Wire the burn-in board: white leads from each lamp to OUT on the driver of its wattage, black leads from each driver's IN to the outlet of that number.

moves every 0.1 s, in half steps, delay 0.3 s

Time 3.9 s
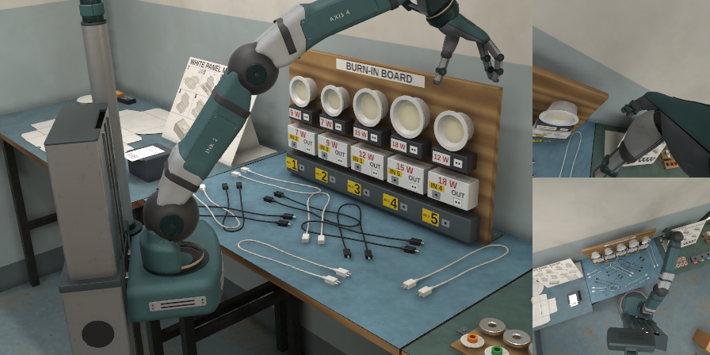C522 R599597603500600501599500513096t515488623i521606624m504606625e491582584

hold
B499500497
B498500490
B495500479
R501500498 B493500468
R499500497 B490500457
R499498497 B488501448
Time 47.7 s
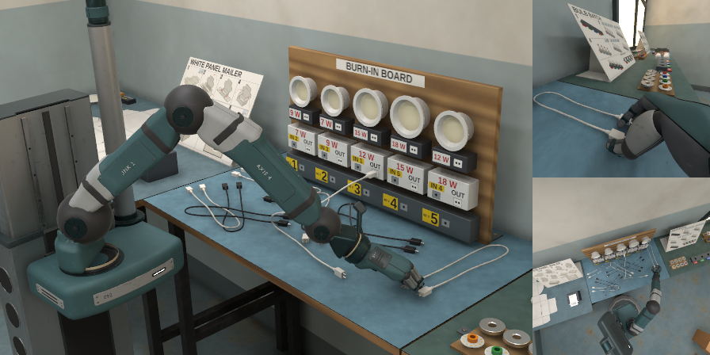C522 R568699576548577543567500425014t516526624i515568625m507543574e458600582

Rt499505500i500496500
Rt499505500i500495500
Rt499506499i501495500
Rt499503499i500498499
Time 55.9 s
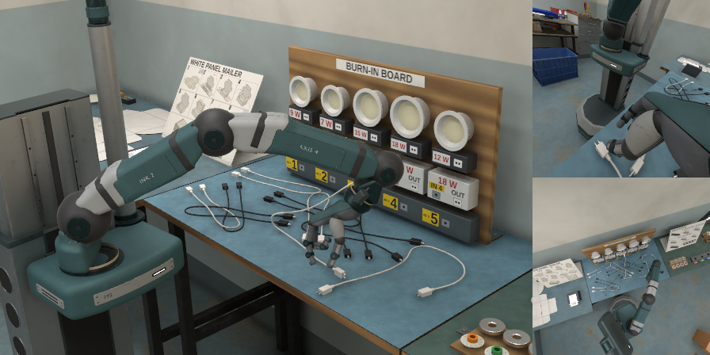C522 R521687581482591463414503550014t515526624i515568625m506543575e470615590

hold
hold
R500500500
hold
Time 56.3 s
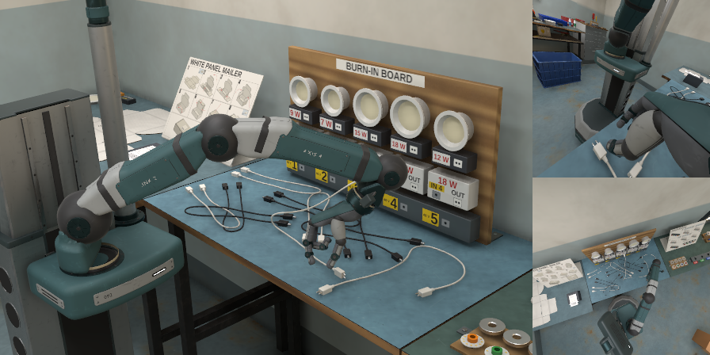C522 R521687581480591465412500548014t515526624i515568625m506543575e472618590

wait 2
R507520486500504500500
R512538473500506500500
R514548469500506500500
R508542479500504500500
R502536490500502500500
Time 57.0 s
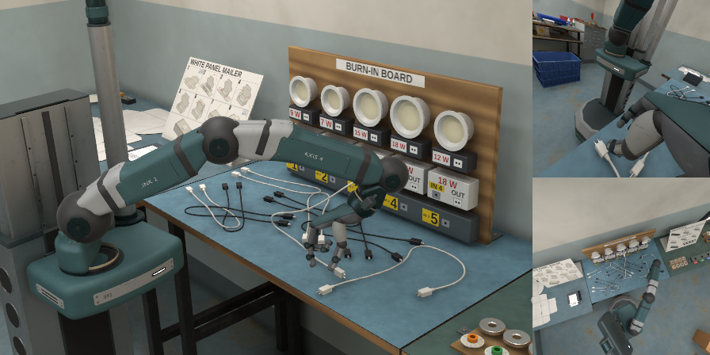C522 R522689580480591465413500550014t515526624i515568625m506543575e472619589

R498530493
R497518497
hold
R500502500
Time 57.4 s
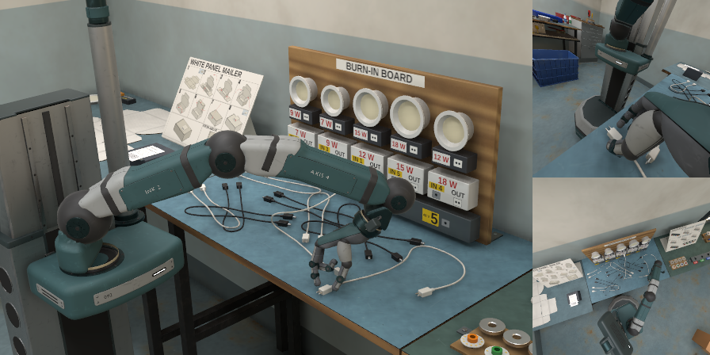C522 R523698576478591466415499552014t515526624i515568625m506543575e475626586

R500502500500500500500
hold
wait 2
Rt499504500i500496500
hold
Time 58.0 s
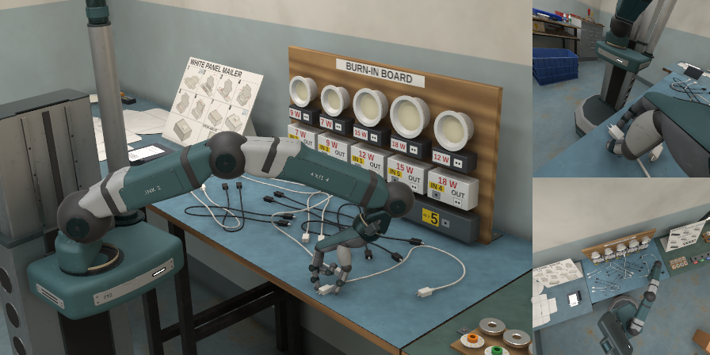C522 R523699575479591465415500552014t516526624i515568625m506543575e476626586

Rt499505500
Rt499505500i500496500
Rt499505500i500496500
Rt499505500i500496500
Rt498506499i500496500
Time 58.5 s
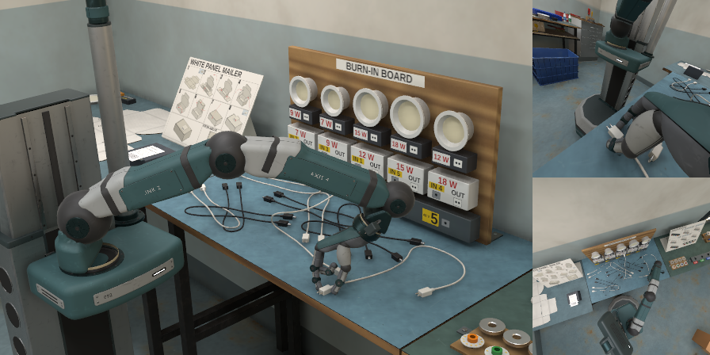C522 R523699575479591465415500552010t516528625i516564625m506543575e476626586

Rt499503499i500499500
Rt499506498i501496499m500500499
Rt499510497i501492497m500500497
Rt500513496i502489496
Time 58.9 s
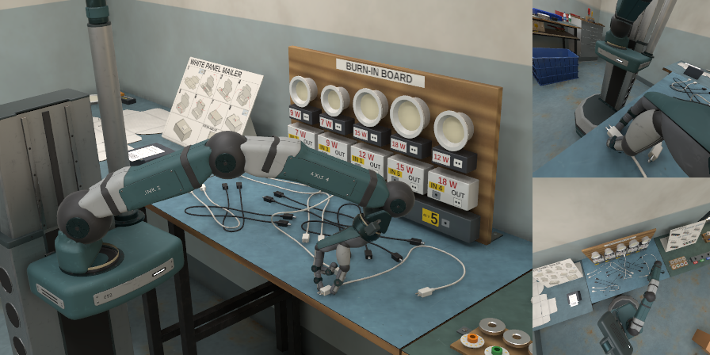C522 R524699575479591465415500552007t517530625i515561626m506543575e475626586

Rm500500497
R495492496500502500500m500500497
R487476489t500512497m500500497
R482462485500504500500t501510497i501492497m500500497
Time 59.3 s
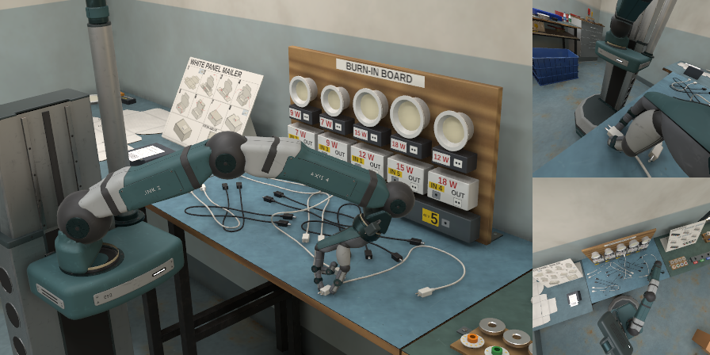C522 R523699575479591465415500552005t516532624i516559625m507543572e476626586

R480456484t501506499i500495499m500500497
R485466488499502502500t502504499i500496499m500500497
R491482495
Rm500501498
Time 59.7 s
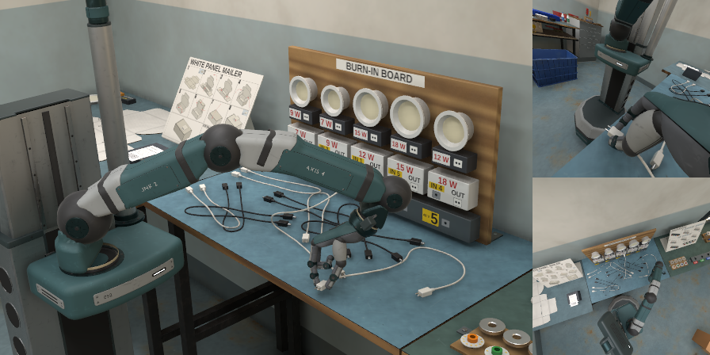C522 R521694573478591466416500554004t515533624i516560625m507544568e474622585

R500500500500500500500m500501499
hold
hold
hold
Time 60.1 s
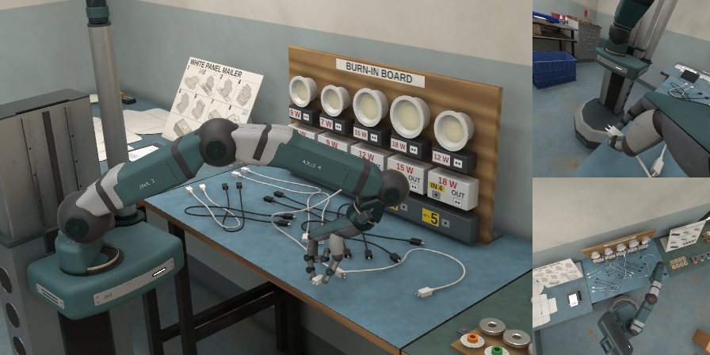C522 R519691572477591466416500555005t516532624i516560625m507544566e472619584

hold
R500500500496504499500
R504500501476524485500t501507499i501493498
R509500503457548473500t501508498i501492497m500500499
R514500503449564466500t501509498i501491497m500500498
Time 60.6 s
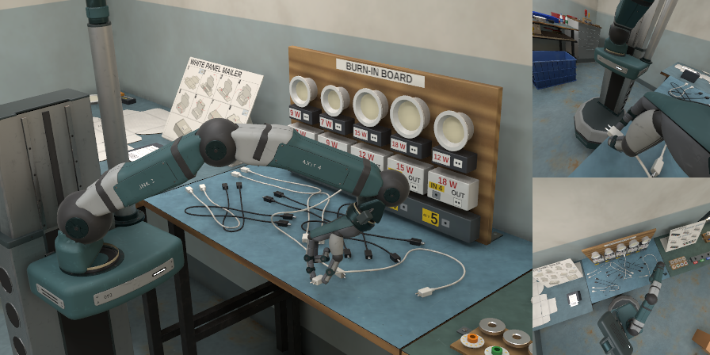C522 R519691572478591466416500555005t516532624i516560625m507545565e472619584

R516502502452570463500t502511497i502490497
R517502500458574463500t502513496i502488496
R516500497463576463500t502514495i502486495
R517500495469580463500t502515495i502484494
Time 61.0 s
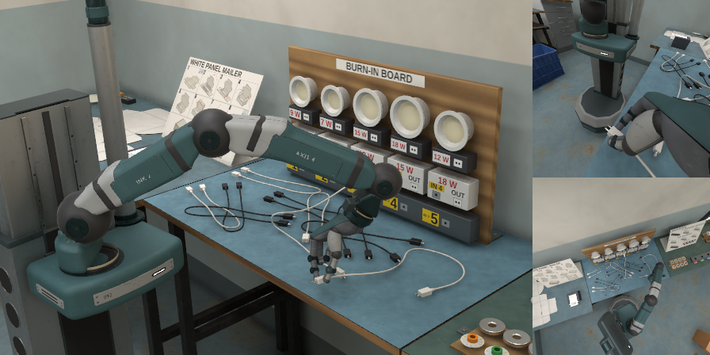C522 R521691572479584450437527573005t516532624i516560625m507545564e468613585

R515498493474582461500t503517494i503483493
R515496493480582461500m500501499
R515496493486582463500
R515498493490584462500
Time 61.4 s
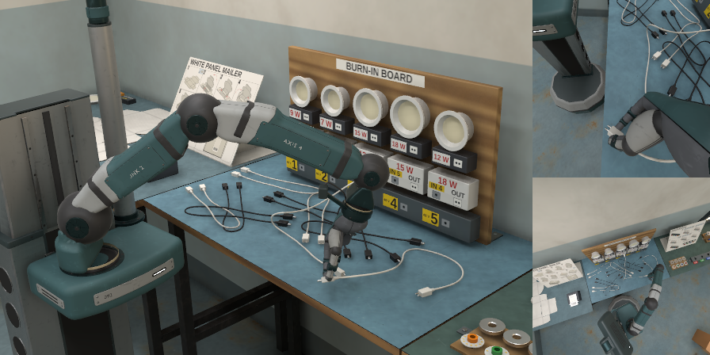C522 R525691572470576442492559581003t516534624i516560625m507545563e463605585

R514498492495584462500
R512496492500584460500
R511496493506584460500
R511496493511584459500
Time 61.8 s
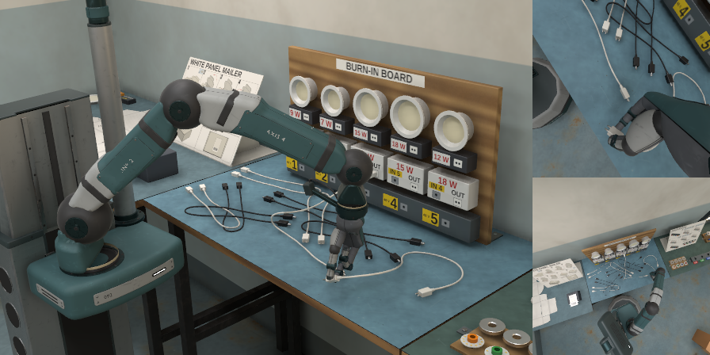C522 R527691572459579455552561560004t516534624i516559625m507546563e455597584

R509496493515582459500
R507496492520580456500
R505498493525578456500
R505498493529574455500
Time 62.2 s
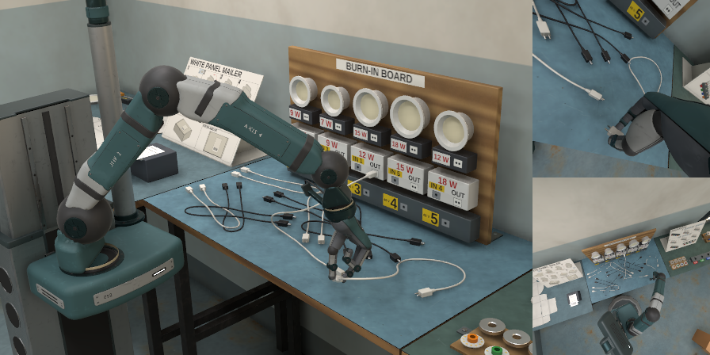C522 R530691571462590478587543523004t516533624i516559625m507546563e446590583

R505500493534572453500
R505502493539570453500
R505508493543566452500
R505520493543556454500
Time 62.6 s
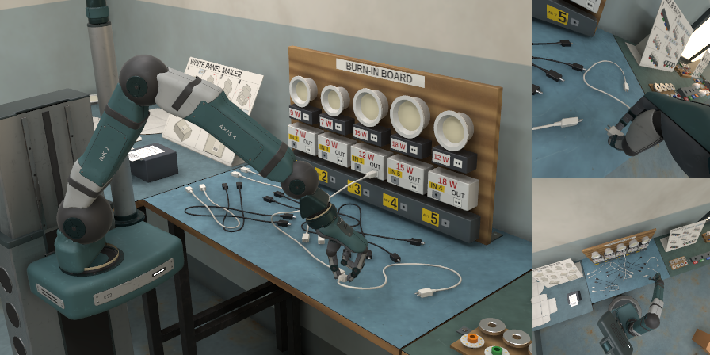C522 R532690571487599509595515474004t516533624i516559625m507546563e438584583

R502534494539546459500
R501542496525528473500
R501542498
R501528498t502514496i502486495
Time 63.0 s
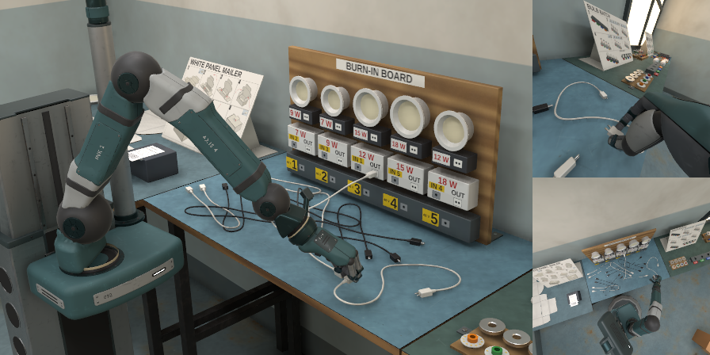C522 R535692571535587535571499430004t516533624i516559625m507546563e435583583

R501510498500500500500t502508498i501491497
Rt502506498i501493498
R498500499
R498502499501502498500t501507498i501494498
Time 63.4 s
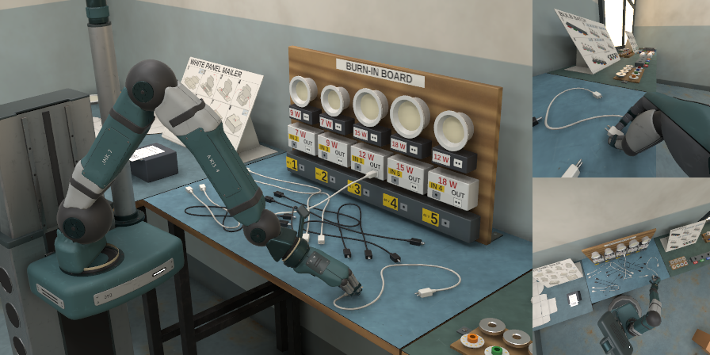C522 R536699571549578539562500422004t517533624i516559625m507546563e442587581

R498506499510510485500t501505499i501495499m500499501
R496508499519518471500t500504499i501496499m500499502
R495510496525522460500t499504499i500496499
R496510494526520458500t499505499m500500502
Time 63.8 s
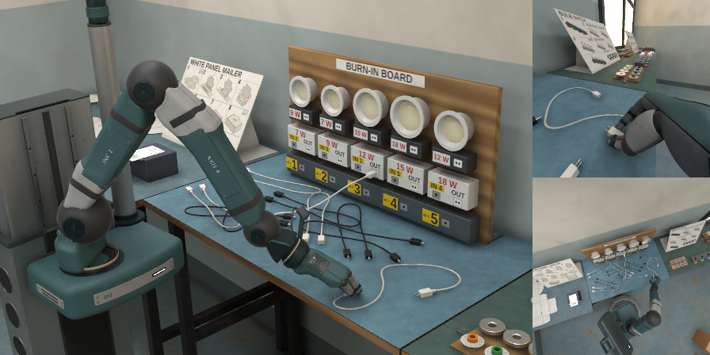C522 R536699571549578539562500422005t518532624i516559625m507546563e442587581

R499512491525518456500i501495498
R502510488522514457500t500506499
R502508490515510471500i501494498
R501504496507504488500t501507498m500500499
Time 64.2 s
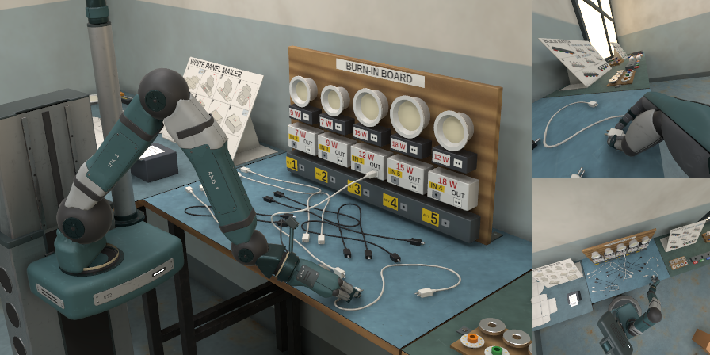C522 R536700570568560541552499415005t517532624i516560625m507545564e449592579

Rt499508498
Rt499507498
Ri501495499
Rt499510497i501491498
